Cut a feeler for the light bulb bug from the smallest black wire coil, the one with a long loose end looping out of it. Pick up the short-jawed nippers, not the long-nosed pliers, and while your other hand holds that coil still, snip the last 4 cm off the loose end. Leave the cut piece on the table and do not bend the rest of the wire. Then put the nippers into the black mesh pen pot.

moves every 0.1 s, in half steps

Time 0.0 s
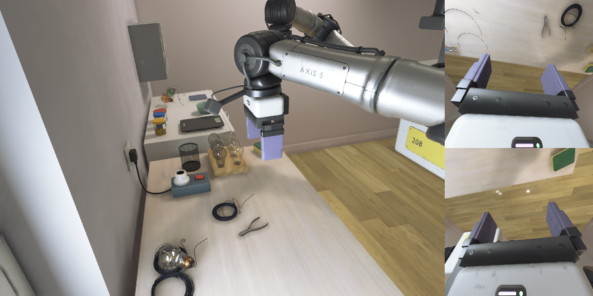C526 R543555486500600500483500599094e594531546 L516569382500600500483500598094e575537327

R500500500500500500460 L500500500500500500460
R496508492500500500460 L504504496502498502460
R489518480500498500460e478510495 L510508492504498504460
R483532467500496500500e468512487 L514512487506496506500
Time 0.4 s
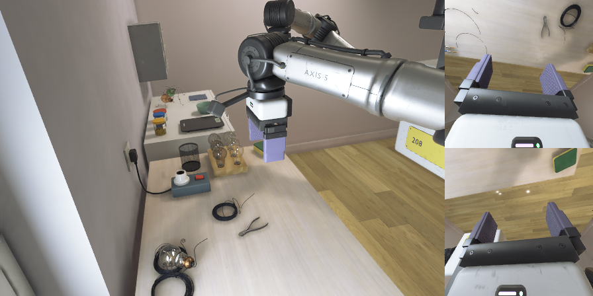C526 R542557483500600500482500598088e592531545 L517570381498600502482498598085e575537324

R478544455500494500460 L517516483510494508460
R472554445500494500461 L521520481512492510460
R468564437500492500500 L525520477514490511460
R463570431500490500500 L525522477516488513460
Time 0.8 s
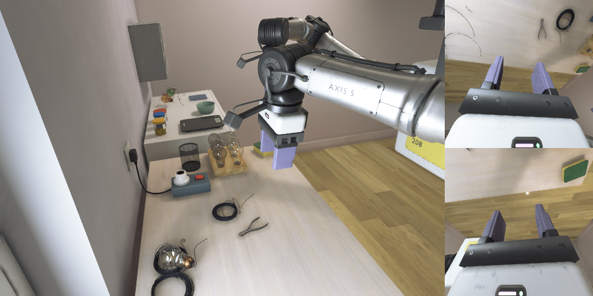C526 R535570471500600500477500597052e583532539 L522574376490599511476487596049e580540313

R463572431500488500500e446496450 L525522477516488513500
R465572431498488500500e446498448 L527522477516490513500
R466572433498490502500 L527522477516490513500
R466574435500490502500 L527522475516490511500
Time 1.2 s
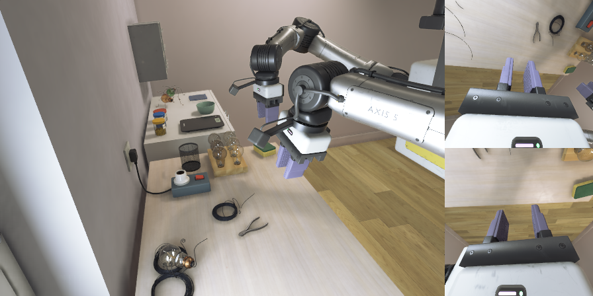C526 R528585456500600500469500595045e571532528 L527579372478595521470473591022e587545300

R466574435500488500500 L525522475516490511500
R466574435500486500500e448520438 L525522477516490513500
R468576437500486500500e450522438 L525522477516490513500
R468580441500486500500e452530438 L527522475514490513500
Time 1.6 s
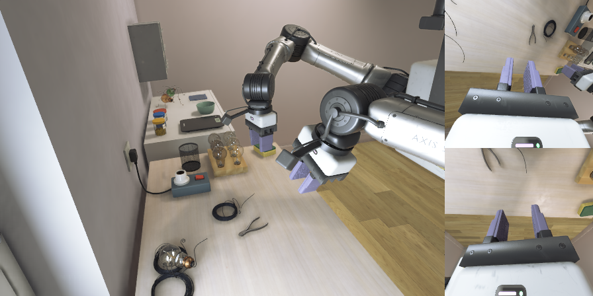C526 R521602443501600501459500591045e559536514 L533583366467589531467459585022e596551289

R468580441498486500500e454536440 L525522475514490513500
R470582443498484502500e456544440 L525524475516488513500
R472584447500484502500e460546441 L525520475516488513500
R474588451500482500500e464550441 L527522475516490513500
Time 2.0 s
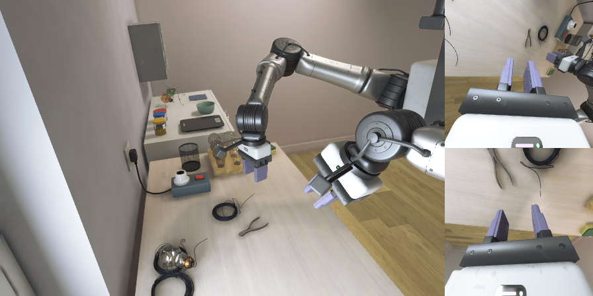C526 R514620431500600500449500586045e549545501 L538588361456582537465446576022e607557280

R476590455500480500500e468552445 L527522475516490511500
R481586465500480502500e474552455 L525520477514490511500
R487578474500482502500e481550467 L521516481512492512500
R491564486500486500500e487540476 L517514485510494508500
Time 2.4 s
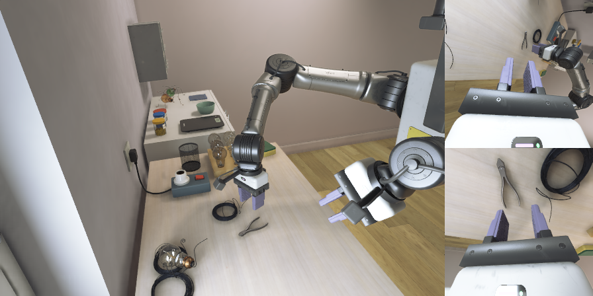C526 R511638424500600500438500578045e543556491 L544592356446573542465435568022e617563273

R496546494500492500500e491528484 L514512488506496506500
R498528498500496500500e496516492 L508508492504498504500
hold
hold
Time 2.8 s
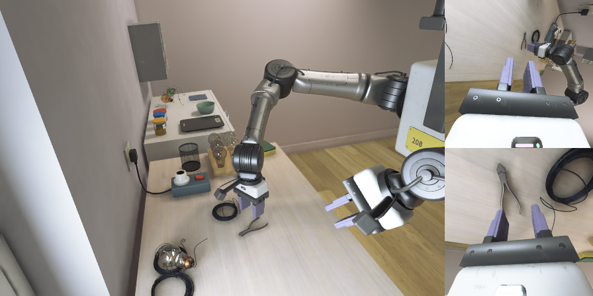C526 R511643423500600500435500576045e542560489 L545594355444571543466433566022e622565271

hold
R500500502500500500476
R502506502
R506514504
R508520506
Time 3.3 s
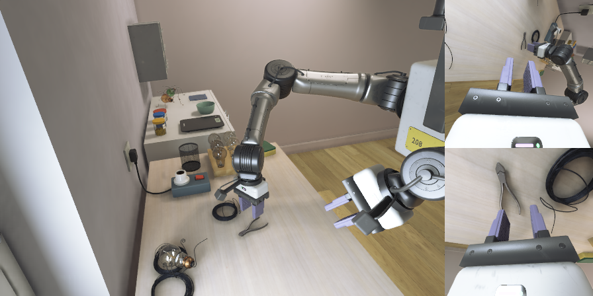C526 R511644424500600500435500576036e542561489 L545593355444571543466433566022e622565271

R508524508
R508526506498498500500
R506526504
R504526504
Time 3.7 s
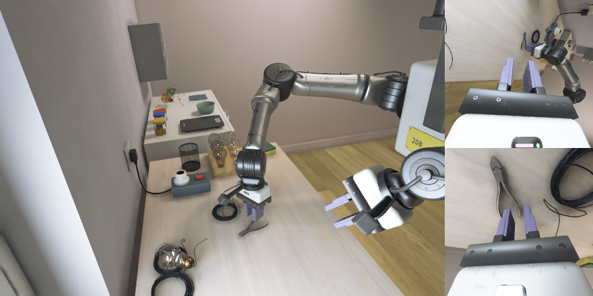C526 R513649425500600500435500576021e542564490 L545593355444571543466433566022e622565271

R502524502
R500518500
R500514500
R500510500
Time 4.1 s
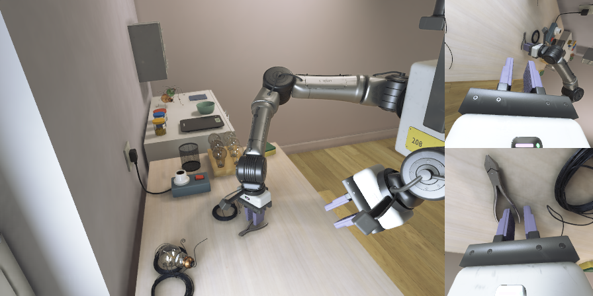C526 R513653425500600500435500576021e542567490 L545593355444571543466433566022e622565271

R500506500
R500504500
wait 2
R500502500500500500480
R500500500
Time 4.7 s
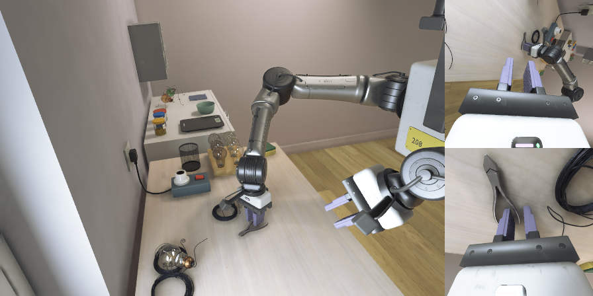C526 R513654425500600500435500576021e542567490 L545594355444571543466433566022e622565271

hold
R500498500
hold
hold
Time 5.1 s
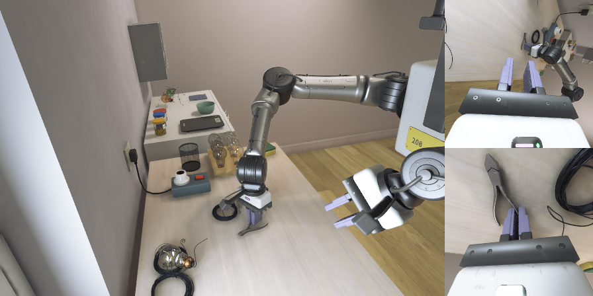C526 R513654425500600500435500576005e542567490 L545593355444571543466433566022e622565271

hold
hold
R500482500e502482500 L498502510
R502462498 L495504520
R502446496494504494500 L491506532
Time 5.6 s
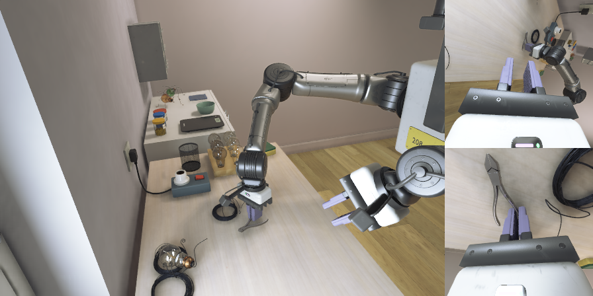C526 R513648425500600499435501576005e542564490 L544594358444571543466433566022e620565272

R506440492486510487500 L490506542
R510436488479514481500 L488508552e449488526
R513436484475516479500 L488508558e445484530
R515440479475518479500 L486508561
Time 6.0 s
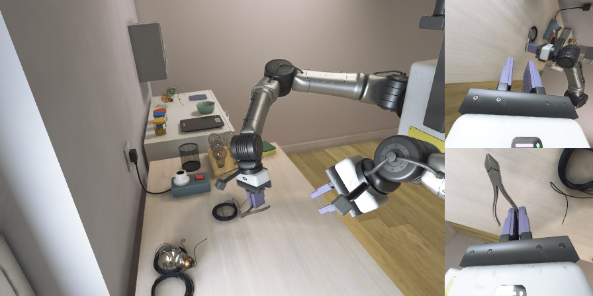C526 R516635422513598483445521581005e544561497 L542596369444571543466433566022e609563277

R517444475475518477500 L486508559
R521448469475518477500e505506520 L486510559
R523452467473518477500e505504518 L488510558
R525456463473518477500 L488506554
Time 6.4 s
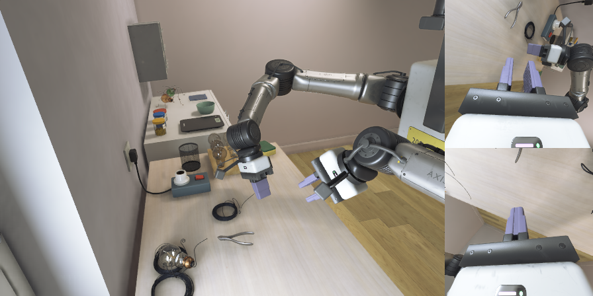C526 R520624415525589463461545581000e545562502 L539598382444571543466433566022e597562285

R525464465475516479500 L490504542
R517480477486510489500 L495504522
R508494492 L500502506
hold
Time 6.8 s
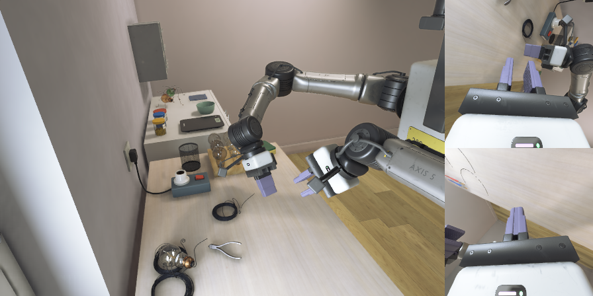C526 R523620411529584454470554579000e545564504 L538598386444571543465433566022e592563290

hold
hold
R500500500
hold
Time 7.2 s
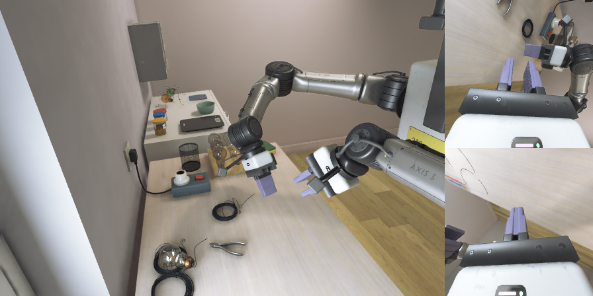C526 R523620411529584454470554579000e545564504 L538598386444571543466433566022e592563289

hold
hold
R486506495504504502540
R472512487508508502540
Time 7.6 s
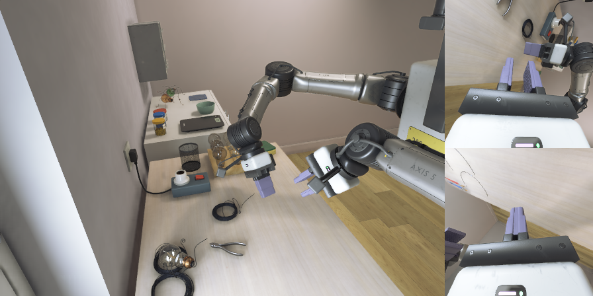C526 R521621411528585455471552580000e545564503 L538598386444571543466433566022e592563289

R459516481512514504540
R453520480518518505540
R447524480522522505540
R445530478524526505500e490486432
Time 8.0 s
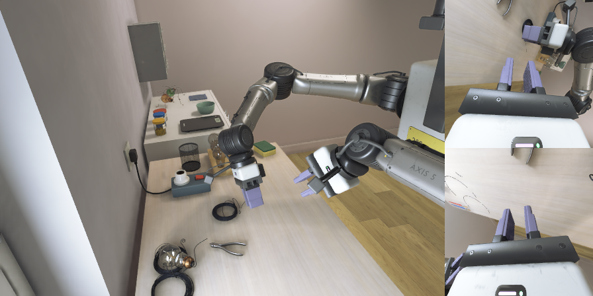C526 R511625406520591463482540590027e543563493 L538598386444571543466433566022e592563289

R447532480524526507500
R453532482524526509500
R459536485526526507500
R466536489526526507500
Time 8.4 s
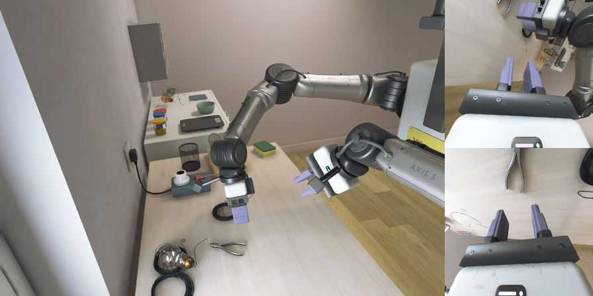C526 R501633403509597479498522598044e541562478 L538598386444571543466433566022e592563289

R472538491524526507500
R476538495524526507500
R484534499522524507500
R490530498518520507500
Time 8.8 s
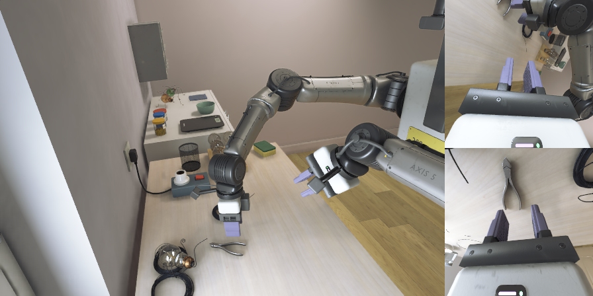C526 R497640402502600494516505599044e541563466 L538598386444571543466433566022e592563289

R494526500514514505500
R496524500510508502500e499524484
R498514500e498520494
hold
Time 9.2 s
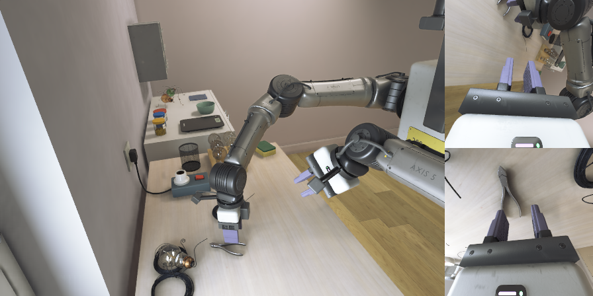C526 R496645402501600500521500598044e541567462 L538598386444571543466433566022e592563289

R500500502500500502500
R500500500
hold
R500500500500500500476
R506506500
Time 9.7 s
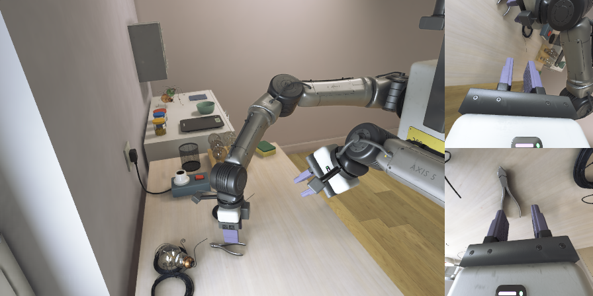C526 R496645402500600500521500598044e541567462 L538598386444571543466433566022e592563289

R512512498500502500500
R516520497
R516526497500502500500
R514528497
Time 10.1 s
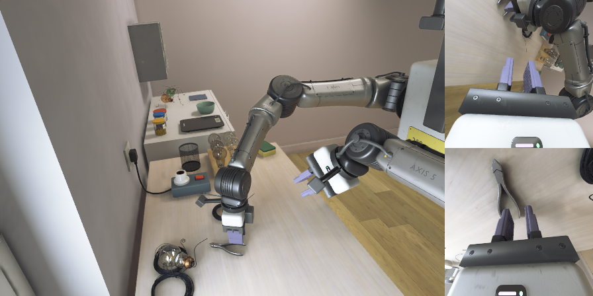C526 R499648401500600500522500597020e541568462 L538598386444571543466433566022e592563289

R508526498
R504522498500502498500
R502516498
R500512500e500516508
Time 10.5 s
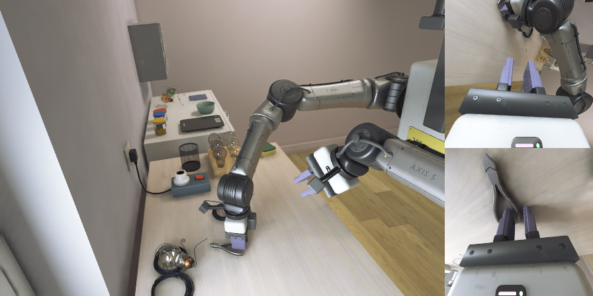C526 R500653401501600500524500597020e541571462 L538598386444571543466433566022e592563289

R500508500e498516506
R500506502e500510506
R500506502500500500500
hold
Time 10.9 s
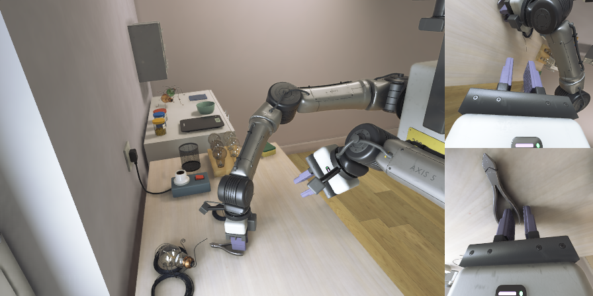C526 R500654401500600500524500597020e541573463 L538598386444571543466433566022e592563289

hold
R500502502500500500480
R500500502
R500498502
hold
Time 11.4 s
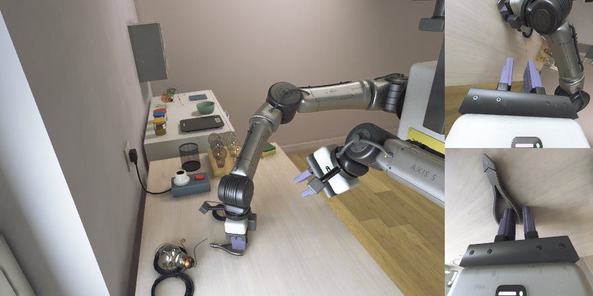C526 R500654401500600500524500597013e541573463 L538598386444571543466433566022e592563289

hold
hold
hold
hold
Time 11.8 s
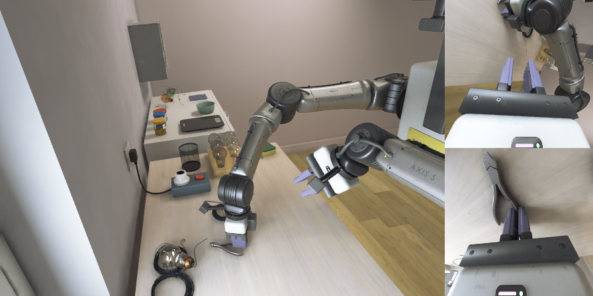C526 R500653401500600500524500597005e541573463 L538598386444571543466433566022e592563289

R500482500 L498504510
R502462500498498500500 L497506518
R504446498490494498500 L497504516
R508440498482490495500
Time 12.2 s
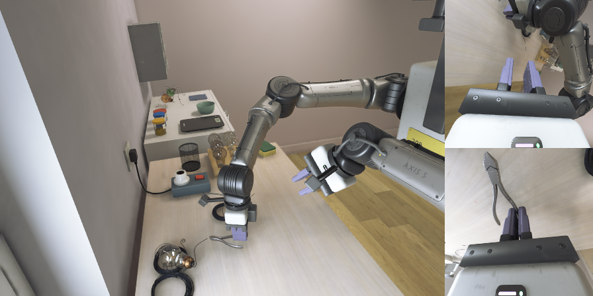C526 R501645401501600495521505598005e540569466 L537599389444571543466433566022e590563291

R514436497474486493500
R518438495470484491500e500482558
R524440495468482491500e502486560
R528442497468482491500e502494558
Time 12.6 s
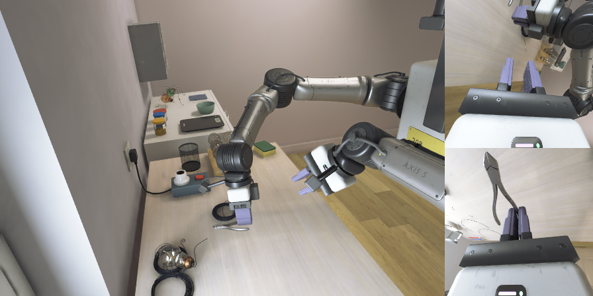C526 R505632400509596474509525596005e541565478 L537599389444571543466433566022e590563291

R534448499468482491500 L500500500
R538452497466484491500
R544458498466482491500
R548462498468482491500
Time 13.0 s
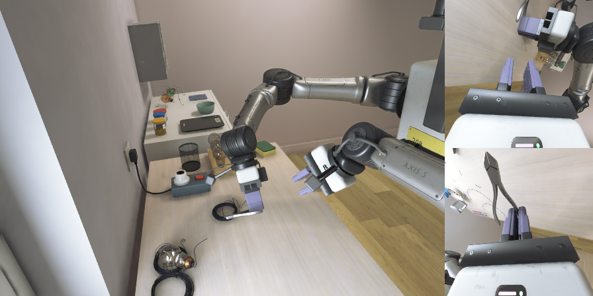C526 R514622399519586453500548588005e542567491 L537599389444571543466433566022e590563291

R554466500468482491500
R556468500468482491500e510528548
R554476502472484491500e509522540
R548482502476488493500e509522534
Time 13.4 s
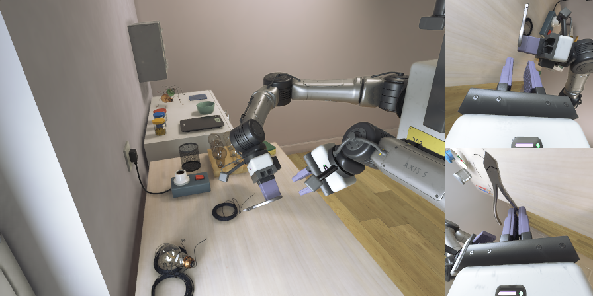C526 R525616400531573439493566575005e544572501 L537599389444571543466433566022e590563291

R540488501482490495500
R532492501486492497500
R518494499
hold
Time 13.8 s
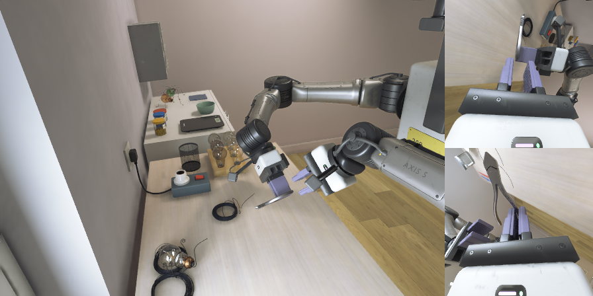C526 R531614400535567434491572569005e545576506 L537599389444571543466433566022e590563291

hold
hold
L494508504500498500497
L488514508
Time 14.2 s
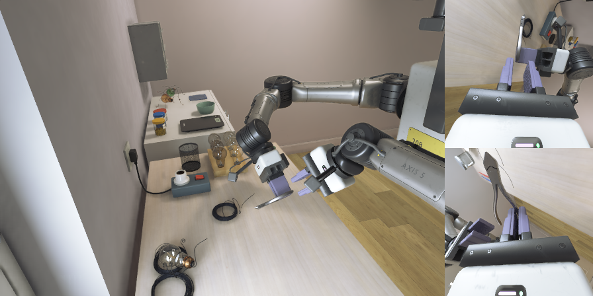C526 R531614399535567434491572569005e545576505 L537600389444571543465433565022e589564292

L482520513
L479524515
L479526515
L478524513498498502500
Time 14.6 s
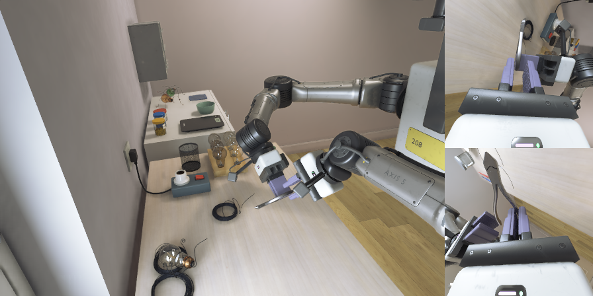C526 R531614400535567434491572569005e545576505 L532605392444571542465433566019e586567295

L482522513
L486518511e488506510
L490512508e492504506
L492508504e494502506
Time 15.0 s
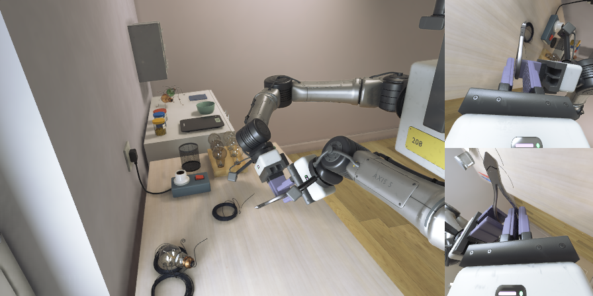C526 R531614400535567434491572569005e545575505 L529608394443571542465433566019e583569298

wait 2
L500500500500500500480
hold
L500500500
hold
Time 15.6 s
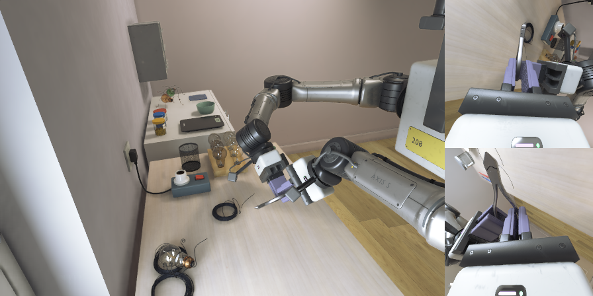C526 R531614400535567434491572569005e545576505 L529609394443571542465433566010e582569298

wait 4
R500502500500500500513
hold
hold
R500500500
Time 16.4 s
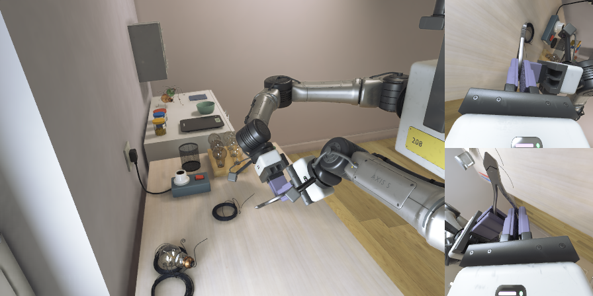C526 R531614400535567434491572569005e545576506 L529609394443571541465433566007e582569298

hold
hold
hold
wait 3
R496490508
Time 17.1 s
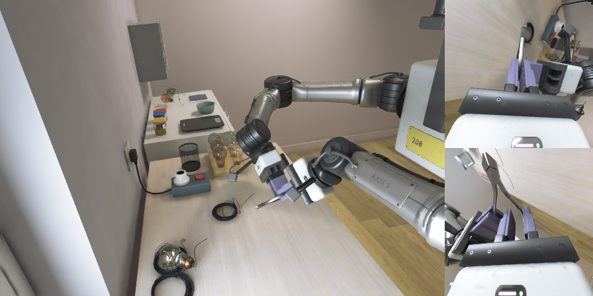C526 R531614400535567434491572569018e545576506 L529609394443571542465433566007e582569298

R491482518500498500500
R483478527502494504500
R477482531504488510500
R471486533507480516500 L502500498498506500500
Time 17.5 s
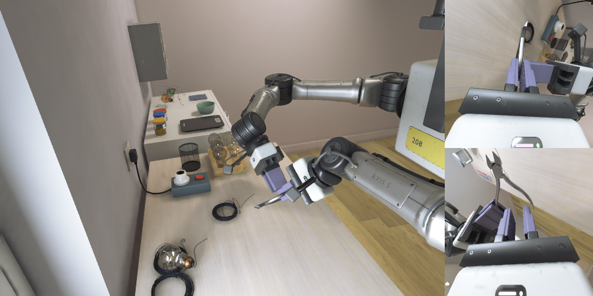C526 R528610405535569437486571569018e546574508 L529609394443571542465433566007e582569298

R467494535509472518510 L502500498494512498500
R461498535511470520500 L502500500492518498500
R457504536513470522500 L500502506488524498500
R455508536511470522500 L500502510486530497500
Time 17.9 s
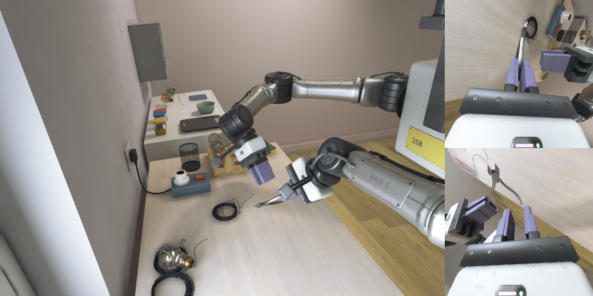C526 R520610412537578450462562569025e545572505 L530609395449574544473438574007e582566298

R451512536511470522500 L499504516484534495500
R447516538511470522500e493488478 L497504522484534497500
R447520538513470522500 L495506526484534497500
R445524538513470522500 L493508530484536497500
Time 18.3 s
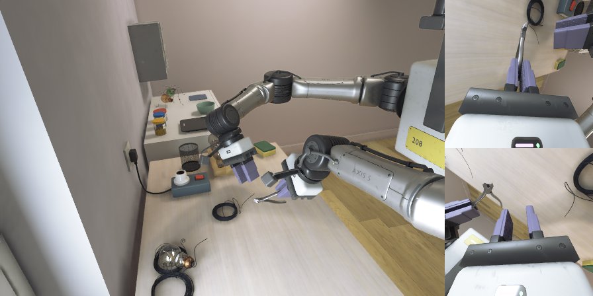C526 R509613420533587465438548562028e544570501 L529610399463581546491448585007e579563304

R445528536511470520500 L491510532484536497500e474486543
R445532534511470520500 L489510534484534497500e472492547
R445534534511470522500 L487510536482534497500
R447536532511470524500 L489512538482534495500
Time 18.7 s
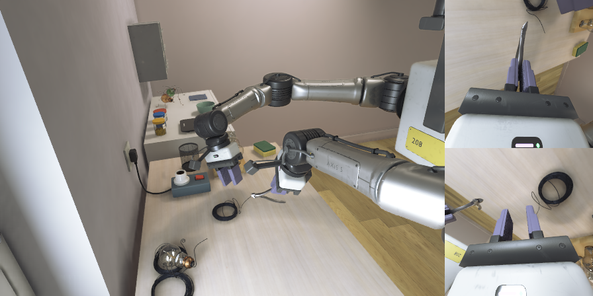C526 R497619428526594479419533549028e542571496 L527612406478588543513459590007e573562314

R449540532511470522500 L487512540484534497500
R453544528511470522500 L487516540484534497500
R457546526511470522500e495508482 L487518538484536497500
R461548523511470522500 L487520536484536497500
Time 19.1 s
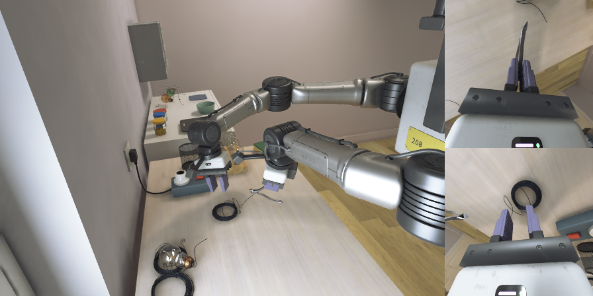C526 R487629434514599491406516531028e541574492 L524616415491593535535470589007e566564327

R465548519511472522500 L487520536484534497500
R473552515509476520500 L489522534484534497500
R478552511507480516500 L489524532484534497500
R486546509504488508500 L491528528482534497500
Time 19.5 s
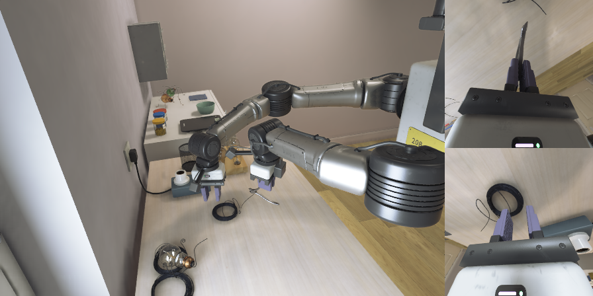C526 R480640438502600499401502513028e541578490 L522621422502597525556478580007e562567341

R494538504502496504500 L491528524484534497500e488510564
R498522500 L493528518486530497500e492506556
L494528512488524498500
L496532508492516498500
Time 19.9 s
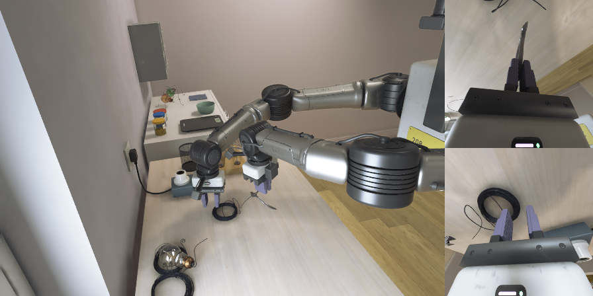C526 R480645438500600500401500512028e541580489 L520627426509599513572485567007e560570352

R500500500 L496532506496508498500
L498522504498504500500
hold
hold
